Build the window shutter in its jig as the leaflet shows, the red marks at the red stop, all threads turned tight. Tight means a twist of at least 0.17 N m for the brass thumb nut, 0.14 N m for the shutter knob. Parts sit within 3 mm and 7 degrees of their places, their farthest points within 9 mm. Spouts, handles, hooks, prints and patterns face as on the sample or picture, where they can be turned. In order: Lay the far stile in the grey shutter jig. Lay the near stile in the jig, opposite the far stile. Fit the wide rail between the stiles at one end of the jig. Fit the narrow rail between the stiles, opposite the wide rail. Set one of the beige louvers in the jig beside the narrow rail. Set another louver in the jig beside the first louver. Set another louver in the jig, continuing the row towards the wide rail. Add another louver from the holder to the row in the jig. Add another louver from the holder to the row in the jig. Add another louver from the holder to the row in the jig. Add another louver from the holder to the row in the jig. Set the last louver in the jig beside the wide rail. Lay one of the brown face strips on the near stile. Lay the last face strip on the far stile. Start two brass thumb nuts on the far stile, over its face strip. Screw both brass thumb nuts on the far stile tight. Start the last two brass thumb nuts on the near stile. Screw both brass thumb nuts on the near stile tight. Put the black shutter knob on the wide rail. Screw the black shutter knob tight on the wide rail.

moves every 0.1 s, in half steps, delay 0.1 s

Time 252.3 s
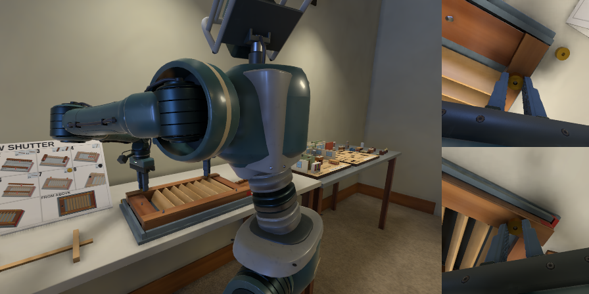C511 R484582488500600500535500594022e558525508 L425584446501600499431501572022e413512374

R501502502500614500500 L498500501501612502500
R500502500500614500500 L498500501501610502500
R500502500500612500500 L498500501500610500500
R502502499500612500500 L500500500500608500500
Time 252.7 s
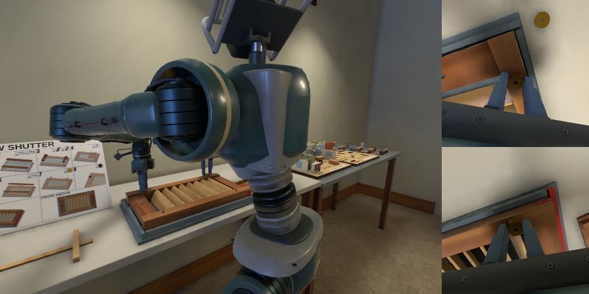C511 R484582489499600500592501539023e558528507 L425584446500600500503500600023e413512374

R499502498500614500500 L500500500500610500500
R500500500499606498500 L500500500500604500500
R500500500500566500500 L500500500500564500500
R500500500500528500500 L501500502500526500500
